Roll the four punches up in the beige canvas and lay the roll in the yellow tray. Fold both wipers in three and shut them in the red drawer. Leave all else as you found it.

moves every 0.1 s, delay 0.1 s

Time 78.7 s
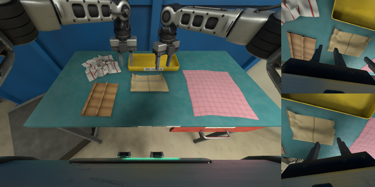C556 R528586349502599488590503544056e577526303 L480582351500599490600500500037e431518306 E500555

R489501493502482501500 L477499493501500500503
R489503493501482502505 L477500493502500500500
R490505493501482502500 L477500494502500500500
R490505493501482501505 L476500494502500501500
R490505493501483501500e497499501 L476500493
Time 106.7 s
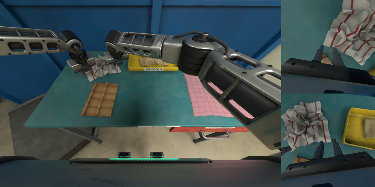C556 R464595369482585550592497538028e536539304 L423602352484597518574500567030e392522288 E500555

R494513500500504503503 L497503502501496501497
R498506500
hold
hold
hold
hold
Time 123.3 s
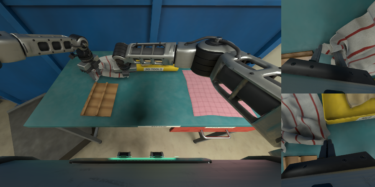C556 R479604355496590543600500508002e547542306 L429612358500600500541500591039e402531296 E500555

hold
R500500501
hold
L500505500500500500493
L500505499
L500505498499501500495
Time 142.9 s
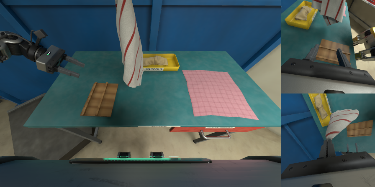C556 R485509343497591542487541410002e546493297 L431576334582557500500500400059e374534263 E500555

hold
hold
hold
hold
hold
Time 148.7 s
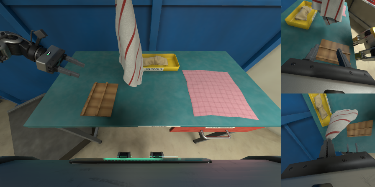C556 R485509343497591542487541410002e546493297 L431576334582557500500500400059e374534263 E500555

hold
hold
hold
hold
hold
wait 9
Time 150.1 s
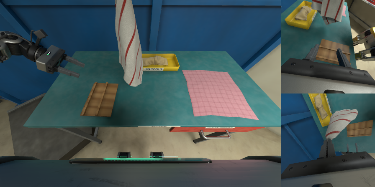C556 R485509343497591542487541410002e546493297 L431576334582557500500500400059e374534263 E500555

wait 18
L502500500500500499500
R501501500500499500500 L504501501500500498500
R500501500500497500500 L506501501500500497500
R500501501500495500500 L507501501500500497500
R500501500500493500500 L508500500500500496500
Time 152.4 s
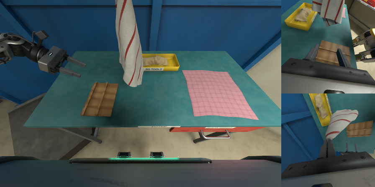C556 R485509344496591542489541410002e547493297 L432577334584555500500500400059e375535264 E500555

R500502500500492500500 L508501501500500495500
R500502500500491500500 L509501501500500495500
R500502500500490500500 L509501501500500495500
R500502500500489500500 L510501501500500495500
R499503500500488500500 L510501501500500495500
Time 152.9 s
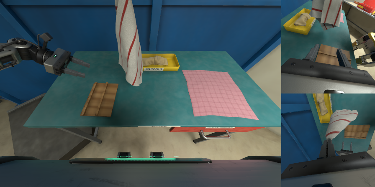C556 R485510344489591541504542409002e550495298 L437577334588547500500500400059e375536265 E500555

R500503501499488500500e508503501 L510501501500500495500
R500503501499487500500 L510501501500500494500
R500503500500487500500 L510501501500500494500
R500504500500487500500 L510501501500500494500
R500503500500486500500 L510501501500500495500
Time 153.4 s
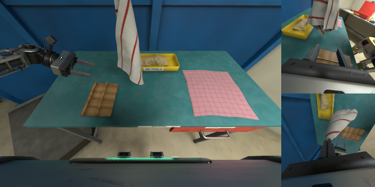C556 R485512344480591537525541412002e554497299 L443578335593538500500500400059e376539267 E500555

R500503500500486500500 L510501502500500495497
R500503500500486500500 L509501501500500495497
R500503500500487500500 L509501501500500495500
R500503499500487500500 L509501501500500495500
R500503499500488500500 L508501501500500495500
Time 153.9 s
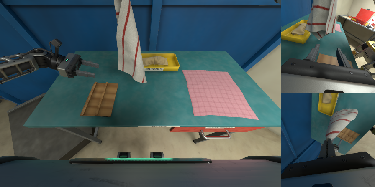C556 R485513344471591531546541422002e557500301 L448578335596529499499499400056e378542268 E500555

R500503500500489500500 L507501501500500496500
R500502500500489500500 L507500500500500496500
R500502500500490500500 L506500500501500496500
R501502500500492500500 L505500501500500497500
R501502500500494500500 L503501501
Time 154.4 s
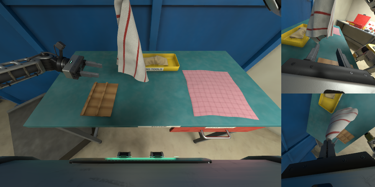C556 R485515344465591524561541432002e558503302 L452578336598521500499500400056e379545270 E500555

R500501500500494500500
R500501499500496500500
R500501499500498500500
R500500500500499500500
hold
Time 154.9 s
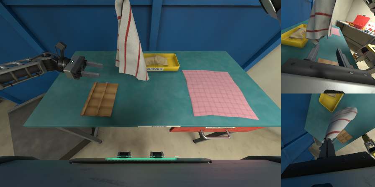C556 R485515343464591522566541437002e558505303 L452579336598521499499500400056e380545270 E500555

hold
hold
hold
hold
hold
hold
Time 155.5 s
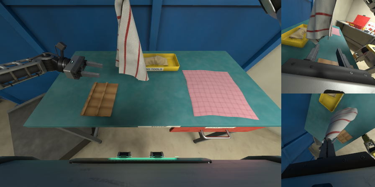C556 R485515343464591521566541437002e558504302 L452579336598521499499500400056e380545270 E500555

hold
hold
hold
hold
hold
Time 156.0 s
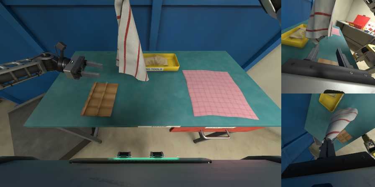C556 R485515343464591521566541437002e558504302 L452579336598521499499500400056e380545270 E500555

L504500500500500500496
L510499500500500500488
L516499501
L521498501500500500489
L524498502
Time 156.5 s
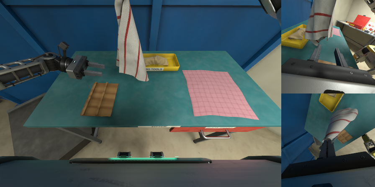C556 R485515343464591521566541437002e558504302 L456578336598521499499500400044e380545271 E500555

L526499502500500500495e506499510
L527501501
L527502500
L525503500
L522503501
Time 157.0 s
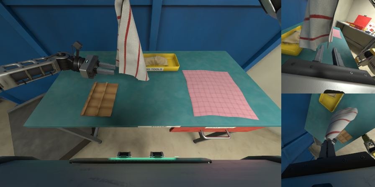C556 R485515343464591521566541437002e558504302 L470578336598521499499499400028e383546276 E500555

L517504500
L512503500
hold
hold
hold
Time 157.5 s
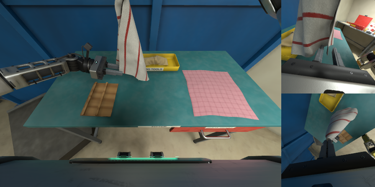C556 R485515343464591521566541437002e558504302 L478580337598521499499499400028e386548279 E500555

L500500500
hold
L500500500500500500492
hold
L500500500500500500492
hold
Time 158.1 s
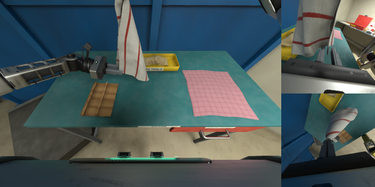C556 R485515343464591521566541437002e558504302 L478580337598521499499499400020e386548279 E500555

L500500500500500500495
hold
L500500500500500500495
hold
hold
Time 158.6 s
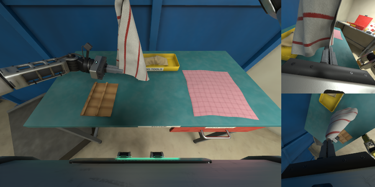C556 R485515343464591521566541437002e558504302 L478580337598521499500499400002e386548279 E500555

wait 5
R501500500
R503501499499501500500 L500498499500500502500
R506502497499502500500 L500495499500500504500
R509502496498503499500 L500491499500500506500
R511502496498504499500 L500490499500500507500
R513503495497505499500e512499498 L500488499500500508500
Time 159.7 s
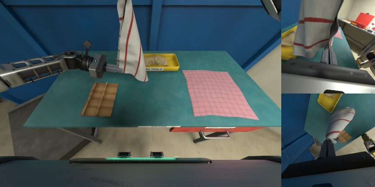C556 R487516343465591521564540435002e560505303 L478578336597526499500500400002e385545279 E500555

R515504494497505499500 L499487499500500510500
R516504493497505499500 L499485498500500511500
R517505493496506498500 L499484498500500511500
R519505493496507498500 L499484498500500512500e500474503
R520505492496507499500 L499483497500500513500
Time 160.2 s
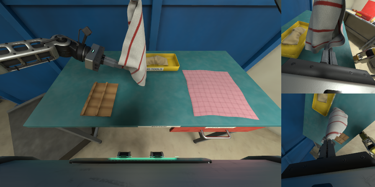C556 R495518339468593519558535427002e567506302 L477570335590543500500500400002e384535279 E500555

R521505491496507499500 L501481496500501514500
R521505491495508498500e519498494 L501480496500501514500
R522505491495508498500e520493492 L500480496500500515500
R522505491495508498500e521496491 L500480495500500515500
R523506490495509498500 L501479494500500515500
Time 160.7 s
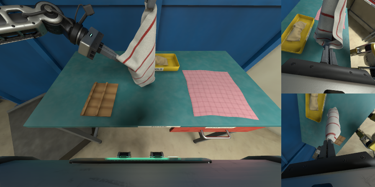C556 R506521335473595516548528417002e577506299 L477561334577564500500500400002e386521281 E500555

R524506490495509498500e520499491 L501479493500500515500
R523506490495508498500e521496489 L501479493500500516500
R523505490495508498500e519497489 L501479492500500516500
R523506491495509498500e518502491 L501479492500500515500
R523506491496509498500e518499489 L502480492500500515500
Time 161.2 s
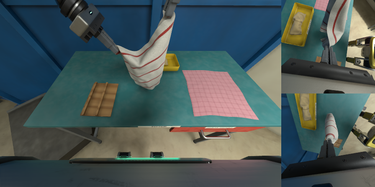C556 R518524329478597512535519408002e587504294 L477549330555583500500500400002e392506283 E500555

R522505491496508499500e518495487 L503481491499500515500
R521504490495508499500e517497487 L503481491499500514500
R521505491495508499500e515501490 L502481491500500514500
R520505492496507498500e514499489 L502483491500500513500
R519505492496507498500e514496487 L503484491500500512500
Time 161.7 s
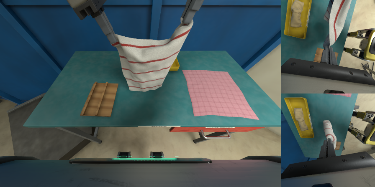C556 R530527324482598507520510403002e596504288 L478539325531595500500500400002e402493284 E500555

R517504492496507499500e512497488 L503485491500500512500
R516504493497506499500e511500490 L503486492500501511500
R515503494497505499500e510499490 L503487493500500510500
R513503495497505499500e509497490 L502488494500500509500
R511503495497505499500e507497491 L501489494500500508500
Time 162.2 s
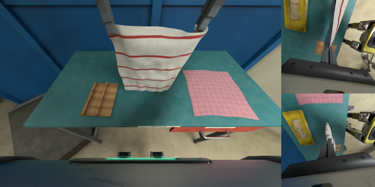C556 R539529320485599503509504400002e603503282 L480531321511599500500500400002e412484284 E500555

R509502495498504499500 L501492495499500506500
R508502497499503499500 L501494496499500505500
R505501499 L501496498
hold
hold
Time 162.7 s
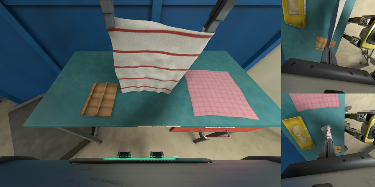C556 R544530318486599501503501400002e605502279 L481527318500600499500499400002e418480283 E500555

hold
hold
hold
hold
hold
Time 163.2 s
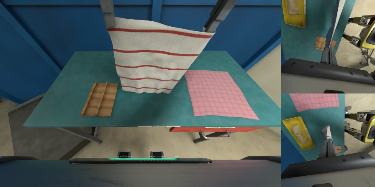C556 R544530318486599500503501400002e606503279 L481527318500600500500500400002e418480283 E500555

hold
hold
hold
hold
hold
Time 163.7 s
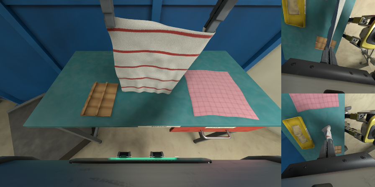C556 R544530318486599500503501400002e606503279 L481527318500600499500499400002e418480283 E500555

hold
hold
hold
hold
hold
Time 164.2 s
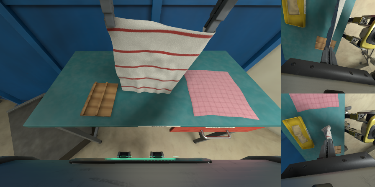C556 R544530318486599500503501400002e606503279 L481527318500600499500499400002e418480283 E500555

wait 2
R500500501499501500500 L499501502
R500500503499502500500 L499501504
R501501507499504500500 L500502507501500500500
R501502510499506501500 L500503509
R501503512499508502500 L500504512501500501500
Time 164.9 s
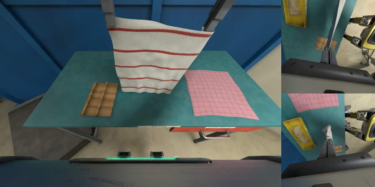C556 R544530320485599500498500400002e605502279 L481527321501600500500500400002e418480284 E500555

R500503515498509502500 L499504515501500501500
R500503517498510502500 L500505518502500500500
R500503519498512503500 L500505520
R501503520498513503500 L500506521502500500500e508502506
R501503521498513503500 L500506521
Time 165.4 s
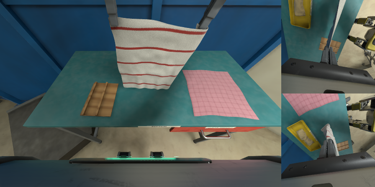C556 R544532329481598499480495402002e603504282 L481530330500600502500502400002e421483287 E500555

R501503522498513503500 L500506522502500500500
R500503523498514503500 L500506522502500500500
R500503523498514503500 L501506522502500500500
R501504522498513503500 L501507522502500500500
R501504521498513503500 L500506521502500500500
